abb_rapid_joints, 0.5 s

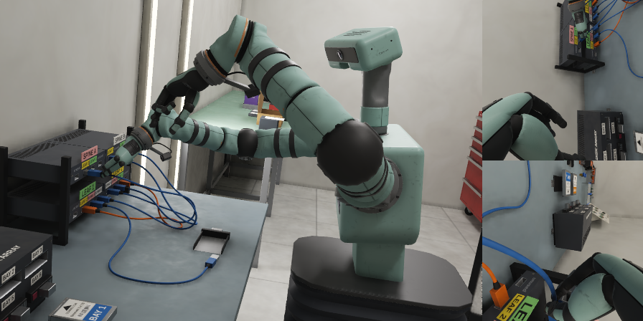R joints 78 31 -45 70 83 -58 -43, 684 -12 168, 70 0 -71, 0 100 0, 0, tips 14 28 104, 15 43 104, 5 37 55. L joints 97 102 -49 117 122 -95 28, 445 345 385, 29 40 -87, -82 57 0, 26, tips 13 -13 104, 13 -66 106, 5 -37 63. Torso joints 238. Base. Camera 204 1256 561, 10 -97 -23, -98 -13 11
T_ROB_R: MoveAbsJ [77.5,30.5,-45.3,69.8,83.3,-57.9,-43.2], vmax, fine, tool0;
T_ROB_R: g_MoveTo 0.0;
T_ROB_R: Set_thumb [13.9,27.8,104.3];
T_ROB_R: Set_index [14.8,43.3,104.4];
T_ROB_R: Set_middle [5.5,36.8,55.2];
T_ROB_L: MoveAbsJ [97.2,101.6,-49.4,116.5,121.7,-95.5,27.9], vmax, fine, tool0;
T_ROB_L: g_MoveTo 26.0;
T_ROB_L: Set_thumb [12.7,-12.7,104.3];
T_ROB_L: Set_index [12.9,-66.0,105.6];
T_ROB_L: Set_middle [5.2,-36.7,62.8];
Set_torso [237.9];
Set_base [0.0,0.0,0.0];

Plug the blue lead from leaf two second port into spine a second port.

T_ROB_R: MoveAbsJ [78.7,28.5,-44.8,64.0,84.6,-56.8,-47.9], vmax, fine, tool0;
T_ROB_R: Set_thumb [13.6,34.8,102.2];
T_ROB_R: Set_index [14.5,40.7,102.6];
T_ROB_R: Set_middle [5.5,36.8,55.6];
T_ROB_L: MoveAbsJ [97.1,101.3,-49.4,116.3,121.5,-95.5,27.9], vmax, fine, tool0;
T_ROB_L: g_MoveTo 25.8;
T_ROB_L: Set_thumb [12.8,-12.6,104.3];
T_ROB_L: Set_index [12.8,-65.6,105.5];
T_ROB_L: Set_middle [5.2,-36.7,62.4];
Set_base [0.1,0.0,0.0];
